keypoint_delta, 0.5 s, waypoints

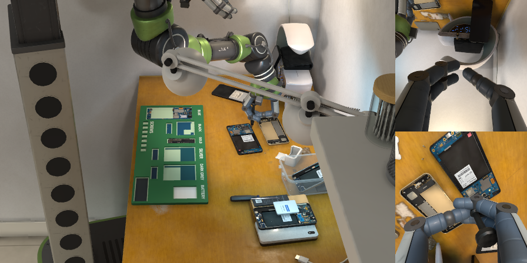R 179 1003 1452, -15 99 4, -95 -16 27, 0, tips 0 4 125, 12 -1 128, -12 4 127. L 99 752 1655, 77 64 -8, 8 4 100, 4, tips 0 11 146, 12 -10 147, -12 -10 147. Base. Camera 1054, 0 58 81, 100 0 0

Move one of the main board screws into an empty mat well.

R467499479519501510559501539t500514487i500486490m500489493 L500500500500500504499500496t500501500i500500500m500500500 B500500500
